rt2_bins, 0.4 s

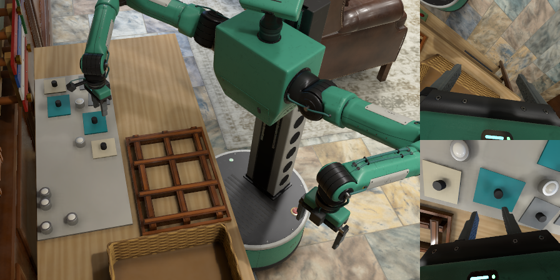R 497 -386 872, 0 1 -100, -6 -100 -1, 46. L 438 537 1060, 0 0 -100, 0 100 0, 110. Base. Camera 1190 824 2195, -49 -46 -74, -72 70 5

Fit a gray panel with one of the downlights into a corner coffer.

0 131 51 124 127 129 160 148 128 128 128 128 128 128 0 128 128 128
